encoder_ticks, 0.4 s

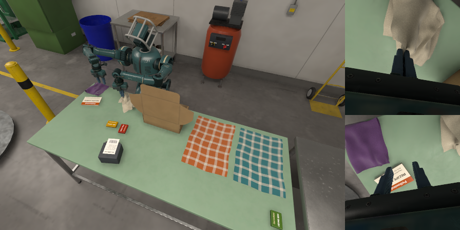R joints 120 51 -99 105 -68 98 55, 421 -224 967, -1 1 -100, 0 100 1, 42. L joints 100 10 -84 85 99 -99 -89, 448 -17 915, 1 0 -100, -27 96 0, 2. Torso joints 246. Base. Camera 1314 737 1857, -64 -23 -74, -36 93 2
3408,2623,921,3244,1276,3168,2669,42,3182,2163,1093,3010,3169,925,1038,2,246,0,0,2048

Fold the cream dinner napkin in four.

3380,2554,921,3231,1268,3129,2720,42,3220,2244,1100,3086,3212,908,1243,2,246,0,0,2048
